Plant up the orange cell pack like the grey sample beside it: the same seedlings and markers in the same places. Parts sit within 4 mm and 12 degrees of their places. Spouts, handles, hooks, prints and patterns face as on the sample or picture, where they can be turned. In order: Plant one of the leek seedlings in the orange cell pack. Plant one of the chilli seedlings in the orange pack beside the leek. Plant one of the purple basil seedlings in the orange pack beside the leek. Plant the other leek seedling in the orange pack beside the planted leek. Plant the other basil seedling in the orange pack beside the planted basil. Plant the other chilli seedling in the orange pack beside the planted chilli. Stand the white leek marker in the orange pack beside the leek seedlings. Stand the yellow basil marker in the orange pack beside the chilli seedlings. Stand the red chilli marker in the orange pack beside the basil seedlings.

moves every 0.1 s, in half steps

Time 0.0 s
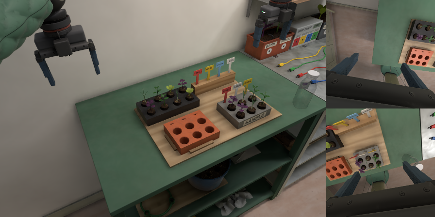C541 R591593442500600500593500538110e712558410 L435581380500600500593500538110e417546256

R502498498 L502496498500500500460
L510508510500494500460
L523524530500486500460
L538542551500476500460
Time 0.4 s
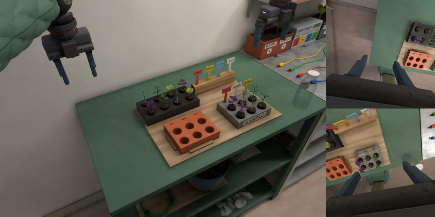C541 R591593442500600500593500538110e712558410 L438584384500600500590500544056e417545259

L549552567500468500476e519478578
L554562574500462500500e515496592
L554560574502460500500e510512595
L554564574502460500500
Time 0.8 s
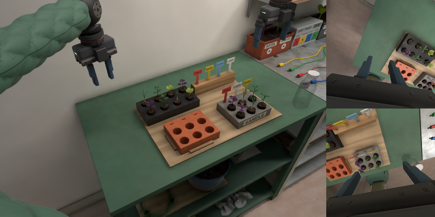C541 R591594443500600500593500538110e712558410 L449598400500600500574500567042e419544274

L554562574502460500500
L554562572500460500500
L553560572500460500500e535498601
L554564574502460500500e539500602
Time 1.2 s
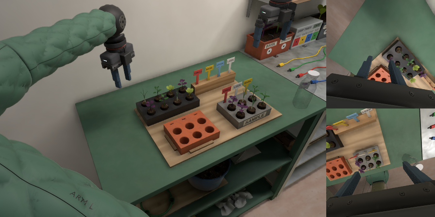C541 R591593442500600500593500538110e712558410 L460612416500600499551501586042e425543292

L552564574502460500500e540506600
L547562569502460500500e536520598
L544560564502460500500e524546594
L535552547502466500500e517548576
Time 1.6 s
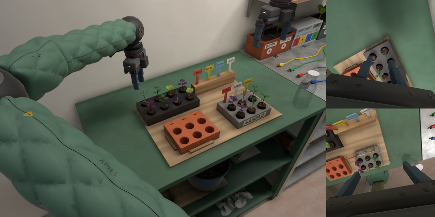C541 R591594443500600500593500538110e712558410 L470626432500600499523501597042e431546310

L522538528500474500500
L510518512502484500500
hold
R501496496
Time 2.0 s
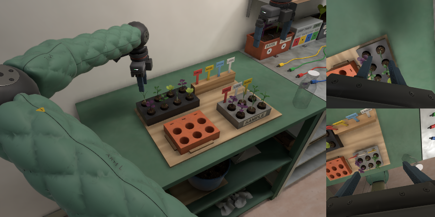C541 R591593442500600500593500538110e712558409 L472630434500600500513500599042e433549315

hold
hold
hold
hold
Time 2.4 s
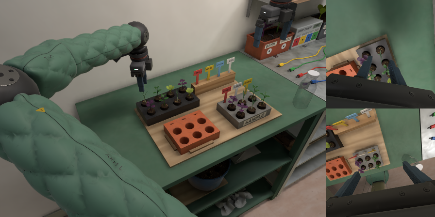C541 R591594443500600500593500538110e712558409 L472630435500600500514500599042e433549315

L499494496
hold
hold
hold
L500504498
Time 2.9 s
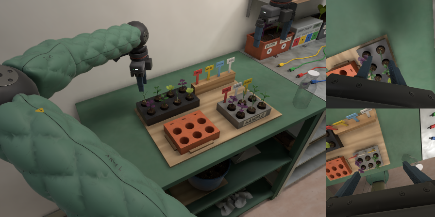C541 R591593443500600500593500538110e712558409 L472630434500600500514500599042e433549315

L500534498
L498568498e499538528
L498586498498500498500e499544532
L500582498e500542533
